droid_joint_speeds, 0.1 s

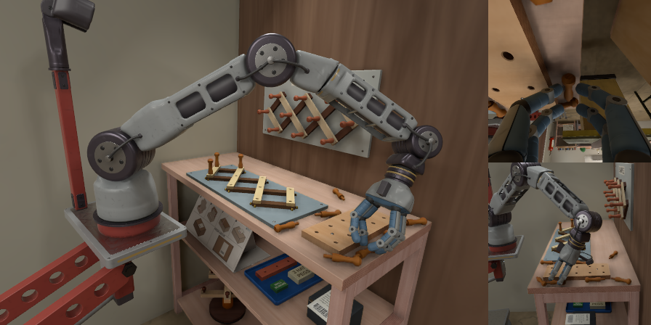R joints 51 53 69 -20 83 57, 610 -518 34, -51 10 -85, -19 -98 0, 19, tips 18 -18 147, 18 17 147, -18 18 147, -18 -18 146. Torso joints 375. Base. Camera 18 -700 371, 69 67 -28, 70 -71 2

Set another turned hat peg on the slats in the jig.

[-0.04, 0.17, -0.18, -0.10, 0.19, 0.03, 0.85, 0.000, 0.000, 0.000, 0.000, 0.000, 0.000, 0.000, 0.000, 0.000, 0.000, 0.000, 0.000, 0.000, 0.000, 0.000, 0.00]
